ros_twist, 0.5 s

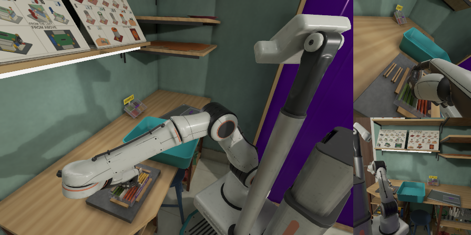R 311 484 42, 5 -6 -100, 56 -83 8, 0, tips 46 111 134, 41 156 172, 8 57 91, -14 54 84, -31 53 78. Base. Camera -177 585 652, 69 -52 -49, -58 -81 4

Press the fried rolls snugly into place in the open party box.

twist: {linear: {x: -0.001, y: 0.002, z: -0.007}, angular: {x: 0.00, y: 0.00, z: 0.00}}
gripper: {position: 0.000}
thumb: {thumb_x: 0.000, thumb_y: 0.000, thumb_z: 0.000}
index: {index_x: 0.000, index_y: 0.000, index_z: 0.000}
middle: {middle_x: 0.000, middle_y: 0.000, middle_z: 0.000}
ring: {ring_x: 0.000, ring_y: 0.000, ring_z: 0.000}
little: {little_x: 0.000, little_y: 0.000, little_z: 0.000}
cmd_vel: {linear: {x: 0.000, y: 0.000}, angular: {z: 0.000}}
